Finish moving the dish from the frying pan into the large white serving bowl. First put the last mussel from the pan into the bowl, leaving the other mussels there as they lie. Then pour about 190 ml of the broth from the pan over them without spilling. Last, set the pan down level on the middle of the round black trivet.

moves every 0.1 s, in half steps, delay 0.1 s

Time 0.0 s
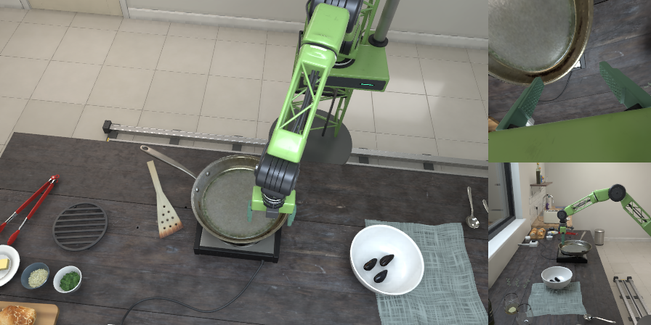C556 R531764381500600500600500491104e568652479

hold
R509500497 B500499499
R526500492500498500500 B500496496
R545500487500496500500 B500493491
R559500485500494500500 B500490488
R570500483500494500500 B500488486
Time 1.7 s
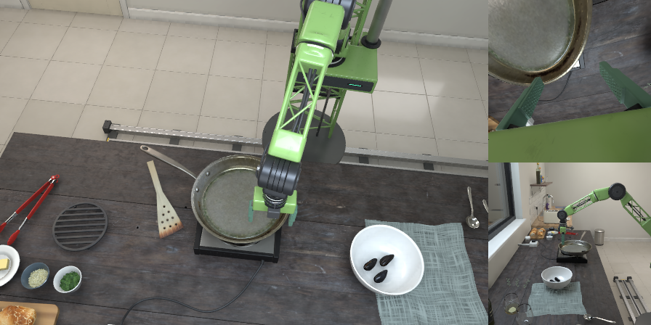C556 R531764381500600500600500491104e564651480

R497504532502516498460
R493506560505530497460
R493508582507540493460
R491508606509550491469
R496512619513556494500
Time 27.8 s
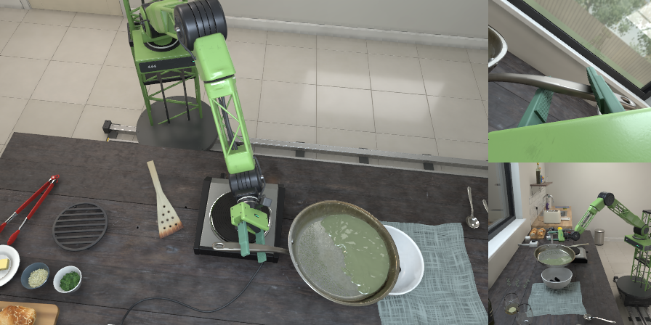C556 R519753346510496401433426496059e479675485

hold
R502492502
hold
hold
hold
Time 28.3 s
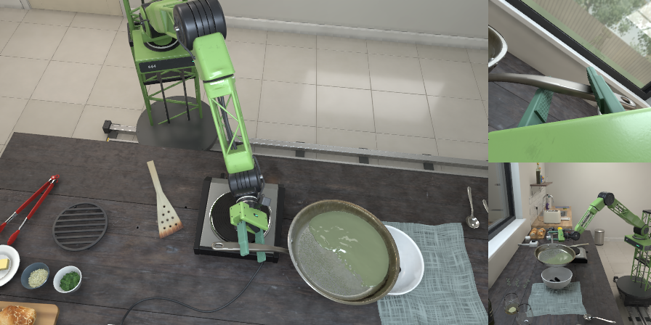C556 R519753346510496401432426497059e479675485

hold
hold
hold
hold
hold
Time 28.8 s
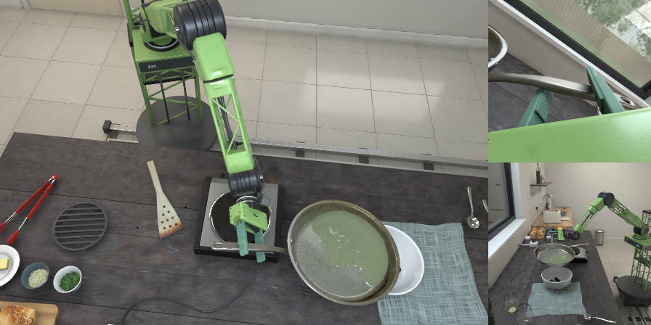C556 R518752346509495400432427497059e479675485

hold
hold
hold
hold
hold
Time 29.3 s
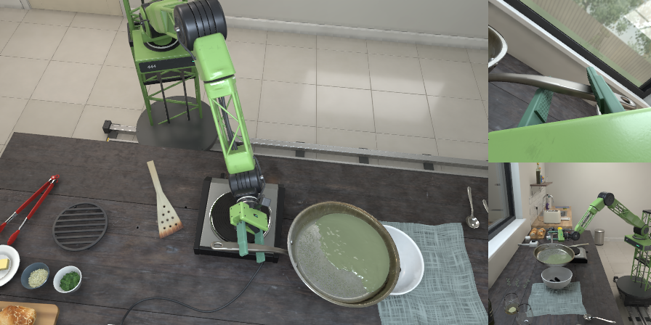C556 R518753346507495400432426499059e480675485

hold
hold
hold
hold
hold
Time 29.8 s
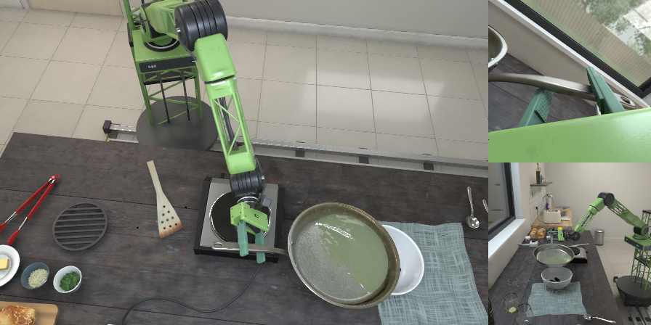C556 R518753346507495400432426499059e480675485

hold
hold
hold
hold
hold
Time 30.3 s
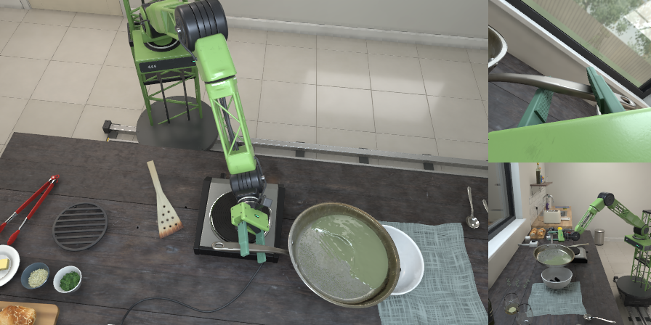C556 R519753346507495400433426498059e480675485

hold
hold
hold
hold
hold
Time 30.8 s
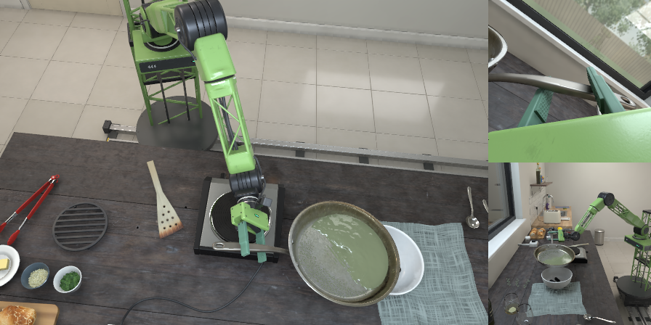C556 R519753346509496400433426497059e479675486

hold
hold
hold
hold
hold
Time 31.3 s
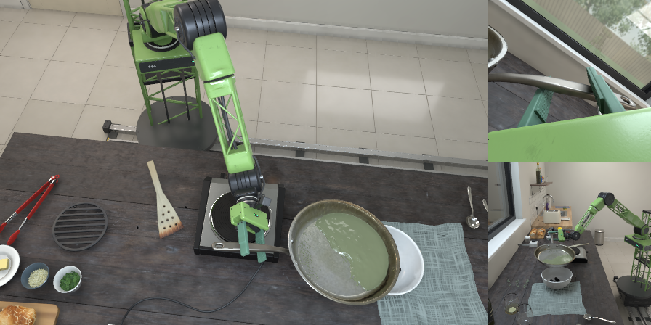C556 R519753346510496401433426496059e479675485

hold
hold
hold
hold
hold
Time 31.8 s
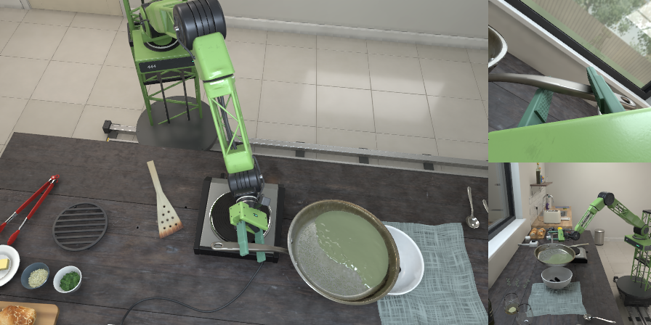C556 R518752346509495400432427498059e479675485

hold
hold
hold
hold
hold
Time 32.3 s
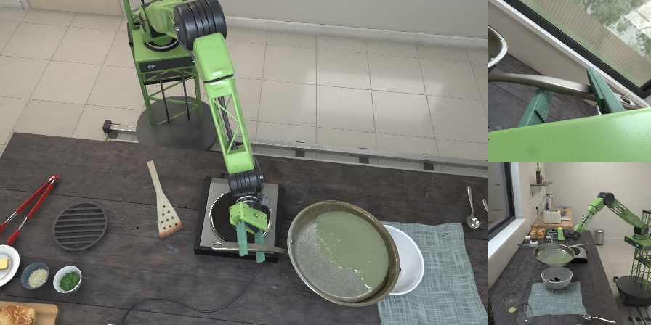C556 R518752346507495400432426499059e479675485

hold
hold
hold
hold
hold
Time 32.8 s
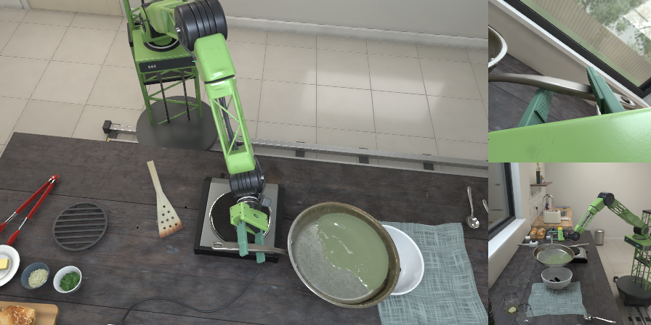C556 R518753346507495400433426499059e480675485

hold
hold
hold
hold
hold
